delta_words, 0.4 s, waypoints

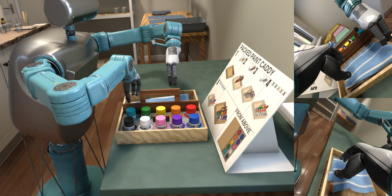R -95 441 968, -7 99 15, 37 -12 92, 41, tips 15 18 124, 21 73 125, 4 76 125. L 74 397 995, 0 100 -9, 4 9 100, 40, tips 15 -20 124, 21 -74 126, 4 -75 125. Base. Camera 518, -3 42 90, 100 7 0

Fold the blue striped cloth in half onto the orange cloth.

R left 2 down 11 near 3 tipaway 1 cw 1 close 14t500508500i500495500m500492500 L right 0t500500500i500500500m500500500 B500500500
